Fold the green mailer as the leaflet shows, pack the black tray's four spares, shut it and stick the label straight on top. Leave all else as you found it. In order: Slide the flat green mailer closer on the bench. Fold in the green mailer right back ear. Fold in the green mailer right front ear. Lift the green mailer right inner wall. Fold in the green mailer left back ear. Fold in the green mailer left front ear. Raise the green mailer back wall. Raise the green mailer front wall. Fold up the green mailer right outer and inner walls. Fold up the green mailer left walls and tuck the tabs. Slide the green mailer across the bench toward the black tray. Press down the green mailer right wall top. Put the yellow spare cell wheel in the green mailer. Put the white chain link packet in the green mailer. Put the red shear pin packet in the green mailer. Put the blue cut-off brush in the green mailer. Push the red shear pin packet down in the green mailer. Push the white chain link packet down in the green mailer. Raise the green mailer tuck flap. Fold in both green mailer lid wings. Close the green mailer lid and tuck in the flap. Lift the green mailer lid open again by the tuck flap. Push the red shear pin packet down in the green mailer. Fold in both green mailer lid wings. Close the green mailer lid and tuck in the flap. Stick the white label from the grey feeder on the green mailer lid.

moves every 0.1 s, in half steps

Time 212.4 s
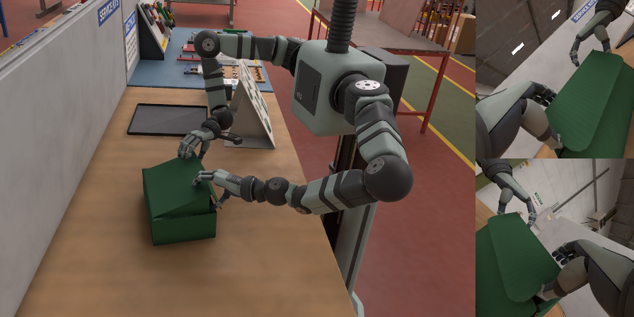C530 R472657520464572441465431436061t512501604i517575605m503575605r490575602e479589593 L486657483435573522568568473062t491502600i517427606m503426605r489425602e577604424

R507498484507508488500t523507500i500506500m500506500r500506500e502476494 L497496518503494488500t520490505i500498500m500498500r500498500
R509498483517510483500t523504500i500508500m500508500r500508500e509440487 L497494522497490478500t519498505i500493500m500493500r500494500
R509498483521514479500t523504500 L497494524496488472500t519503505i500490500m500491500r500492500
R511500485523514477500 L497494524496488468500t521502505m500493500
R509500487523516477500t522509501 L497494522496488468500t526497507
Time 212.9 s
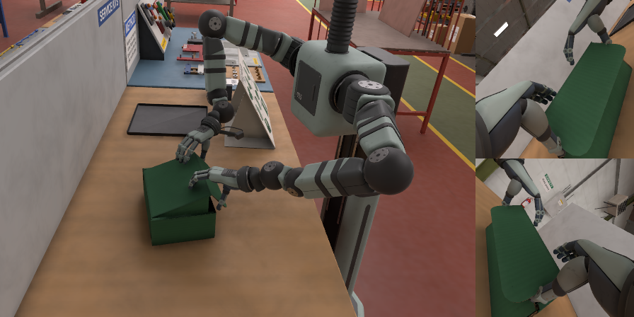C530 R473658519472587459453450427079t514491603i517583605m503583605r490583602e484570588 L486657483452587514583550476079t488510597i518418606m503419605r489417602e575599424

R507498488525516477500t522512501 L497494522496488468500t531492508
R507498488525516477500t521515502 L497496522496486468500t535489509
R505502490525518477500t521519502 L497502522494486468500t534489509i500502500m500501500r500501500
R505512490525514477500t506513504i500493501m500497500r500497500 L497516520494490466500t524487509i500505501m500503500r500504500e416454529
R507522488523510477500t501512504r500494500 L499526518496492466500t521486509r500499500e422466531
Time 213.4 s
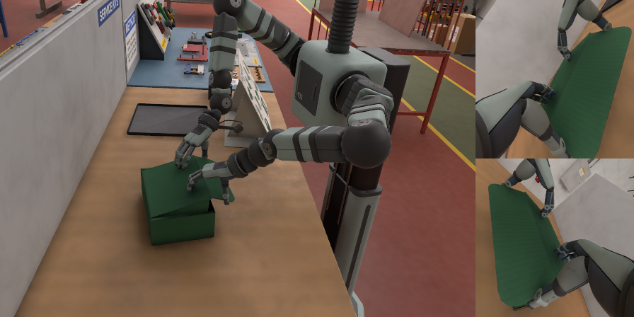C530 R473660520486598485440480422080t512486602i517585605m503585605r490583602e494554579 L487659484480598503596520480081t494517597i518415605m503416605r489418602e561586427

R507526488517508481500t501513504i500491502 L499530514498494474500t518485508i500506501r500498500e442484525
R502524498513506489500t498511502r500499500 L502526502497496486500t504496501i500499500m501499500r500498500
R506514504t498500499i500505499m500502500r500505500 L506516500498496494500i500497499
Rt499497499i500507499m500504500 L506512500500498496500i500496499m500497501
Ri501506499
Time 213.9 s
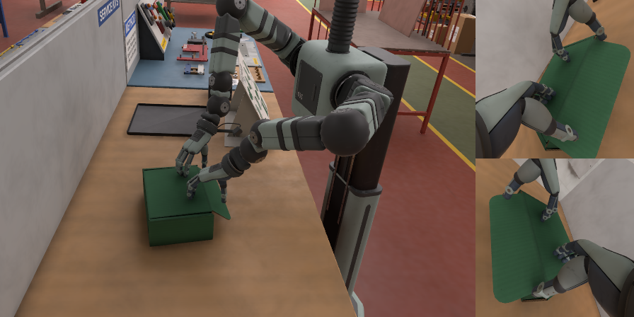C530 R475664518494600493436491424072t513498605i517582605m503583604r490582602e496555574 L487663486491600501598509483075t512504605i517417605m503416604r489417602e553584431

Rm501501501
R500508502t500497499i501504499m501502501r500502500 Lt500499500i500502500m500503501r500501500
R500488502t500495499i501507499m501507502r500505500 L502508498t500496500i500505500m500505501r500505500
R496470504502498498500t500494499i500505499m501509502r500506500 L502506498t500490501i500507501
R472462504498488500500i500501500m500505500 Lt501475500i500514501m500509501
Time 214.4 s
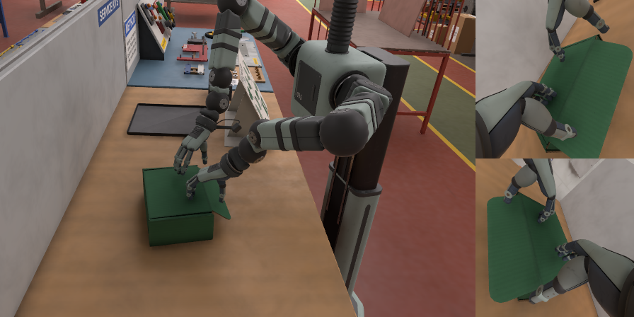C530 R473660518495600494437492422080t512491604i518591604m504591606r490589602e497552575 L486662486491600501598509483065t512497605i517421605m504419604r489421602e553584431

R453468507494476500500m500500499 L506504500t502464495i500521500m500513500
R437482508492470502500 L506498502t502475496i500518500m500512500
R431494510490468503500 L504490506498500494500t499519500i500496500m500498501
R431500510490466503500 L495482516500496494500i500489499
R431500510490466503500 L484474527500492494500t499525501i500486499m500493500
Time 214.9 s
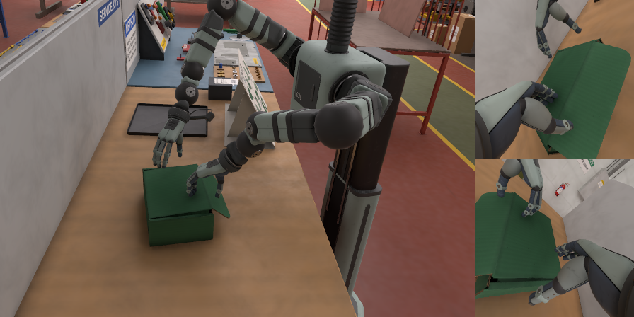C530 R455657520496599486463485408080t512490603i518589604m504590605r490590602e490558588 L485660488494600501599506485058t512494605i517423606m504424606r489421602e550581433

R431498510492468504500 L480472535498492492500
R429500512492468502500 L480472537498492492500i500499500
R429500512490466501500 L480472537500492494500i500502500
R431504510492468504500 L482472537500492494500
R440520498494472504500 L482472535498492494500
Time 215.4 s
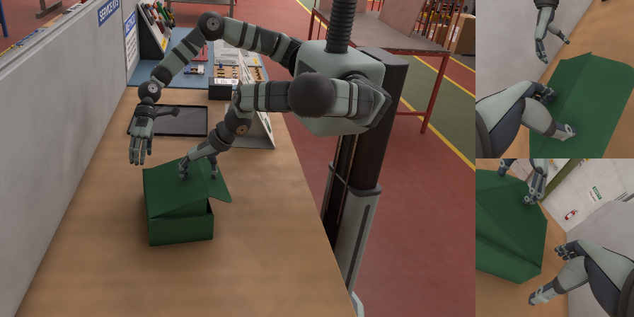C530 R437657522499598478491478403080t512490603i518589604m504590605r490590602e482575593 L480653497501600501600499491065t513499605i517421605m504422605r489421602e538572444

R453538489494478504500 L480472535498492494500
R473552482496488502500 L480474535500492494500
R491556477 L482474537500494494500e472488540
R505548478 L482472535500494494500
R511538483 L482472533500492494500
